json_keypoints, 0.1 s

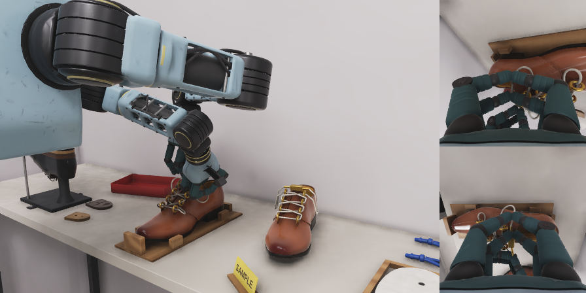R 481 11 144, 0 18 -98, 100 1 0, 0, tips 19 -8 130, 19 6 131, -19 6 130, -19 -7 130. L 482 -74 108, 53 31 -79, -84 34 -43, 0, tips 19 3 110, 19 -7 112, -19 -8 110, -19 3 109. Base. Camera -231 -683 396, 77 61 -18, 62 -79 -2
{"right": {"points": [481.4, -10.8, 262.4, 471.5, 10.5, 144.3, 491.5, 10.6, 144.3], "thumb": [18.6, -7.5, 130.2], "index": [18.6, 5.5, 130.6], "middle": [-18.6, 6.4, 130.2], "ring": [-18.6, -6.7, 130.1]}, "left": {"points": [418.1, -111.0, 202.7, 473.1, -70.8, 103.4, 489.9, -77.7, 111.9], "thumb": [18.6, 3.5, 109.6], "index": [18.6, -7.1, 111.7], "middle": [-18.6, -8.3, 110.5], "ring": [-18.6, 3.2, 108.8]}, "base": [0.0, 0.0, 0.000]}

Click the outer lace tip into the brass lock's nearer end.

{"right": {"points": [481.8, -12.3, 261.1, 471.7, 8.3, 142.8, 491.9, 8.4, 142.9], "thumb": [18.6, -6.3, 129.7], "index": [18.6, 1.7, 129.1], "middle": [-18.6, 3.1, 129.6], "ring": [-18.6, -3.6, 129.1]}, "left": {"points": [419.5, -106.9, 201.4, 474.2, -67.0, 101.8, 491.2, -73.9, 110.5], "thumb": [18.6, -3.6, 104.6], "index": [18.6, 5.0, 101.7], "middle": [-18.6, 4.8, 102.3], "ring": [-18.6, -4.8, 102.7]}}
